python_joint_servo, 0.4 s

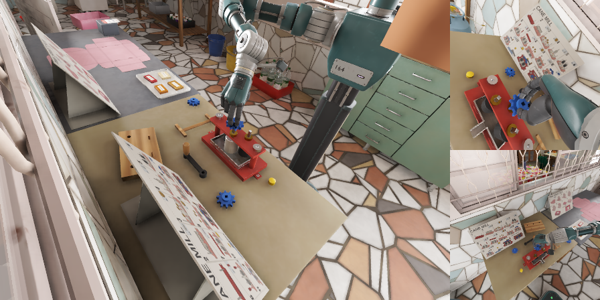R joints 98 66 -104 123 63 -54 45, 501 -166 171, 0 0 -100, 93 37 0, 20, tips 14 28 124, 24 62 125, 6 63 125, -10 43 56, -22 41 51. Torso joints 711. Base. Camera 976 153 592, -57 -42 -71, -67 74 11
arm.servo_j([1.710, 1.154, -1.815, 2.147, 1.107, -0.937, 0.780])
arm.gripper.move(0.020)
arm.move_thumb(0.014, 0.028, 0.124)
arm.move_index(0.024, 0.062, 0.125)
arm.move_middle(0.006, 0.063, 0.125)
arm.move_ring(-0.010, 0.043, 0.056)
arm.move_little(-0.022, 0.041, 0.051)
torso.move(0.711)
base.move(0.000, 0.000, 0.000)

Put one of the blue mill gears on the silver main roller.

arm.servo_j([1.687, 1.152, -1.820, 2.145, 1.077, -0.922, 0.794])
arm.gripper.move(0.005)
arm.move_thumb(0.016, 0.047, 0.118)
arm.move_index(0.022, 0.052, 0.122)
arm.move_middle(0.006, 0.054, 0.121)
arm.move_little(-0.021, 0.042, 0.052)
